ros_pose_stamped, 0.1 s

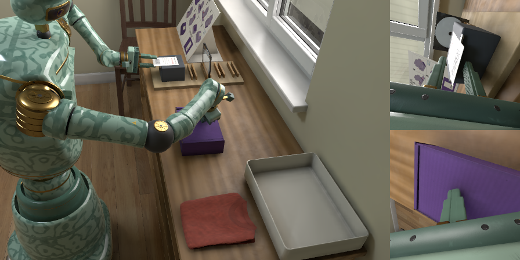R 611 -3 79, 3 45 -89, 40 -83 -40, 0. L 478 432 97, 99 -4 -14, -14 0 -99, 32. Base. Camera 306 -1047 931, 20 74 -64, 97 -22 4
right_pose: {position: {x: 0.6115, y: -0.0029, z: 0.0788}, orientation: {x: -0.954, y: -0.195, z: -0.059, w: 0.221}}
right_gripper: {position: 0.0000}
left_pose: {position: {x: 0.4783, y: 0.4322, z: 0.0970}, orientation: {x: -0.525, y: 0.543, z: -0.472, w: 0.454}}
left_gripper: {position: 0.0320}
base: {forward: 0.0000, left: 0.0000, turn_left: 0.000}

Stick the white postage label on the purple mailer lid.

right_pose: {position: {x: 0.6106, y: -0.0036, z: 0.0752}, orientation: {x: -0.954, y: -0.195, z: -0.056, w: 0.220}}
left_pose: {position: {x: 0.4785, y: 0.4321, z: 0.0972}, orientation: {x: -0.526, y: 0.543, z: -0.471, w: 0.454}}
left_gripper: {position: 0.0000}
base: {forward: 0.0001, left: 0.0000, turn_left: 0.000}
